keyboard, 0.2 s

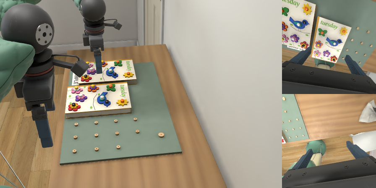R -200 432 536, 0 100 0, 18 0 -98, 110. L -169 586 1078, -1 100 0, 18 0 -98, 110. Camera 775, -1 56 83, 100 1 0

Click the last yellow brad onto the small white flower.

L> d1 r3
